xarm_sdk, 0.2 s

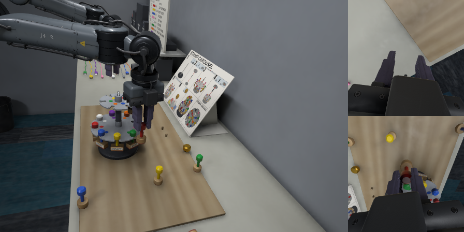R 312 -295 199, 1 0 -100, -93 -37 -1, 21. L 222 213 170, 0 0 -100, -65 -76 0, 40. Base. Camera 246 -852 537, 23 85 -48, 97 -20 11
right.set_servo_cartesian([312.0, -295.5, 198.7, -179.6, -0.4, -68.4])
right.set_gripper_position(186)
left.set_servo_cartesian([222.1, 212.8, 170.3, 180.0, 0.1, -40.3])
left.set_gripper_position(361)
base.move(0.0, 0.0, 0.0)

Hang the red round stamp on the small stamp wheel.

right.set_servo_cartesian([320.7, -236.6, 221.7, -179.8, -0.2, -68.4])
right.set_gripper_position(0)
left.set_servo_cartesian([222.1, 213.0, 170.4, 180.0, 0.1, -40.3])
base.move(-0.1, 0.0, 0.0)
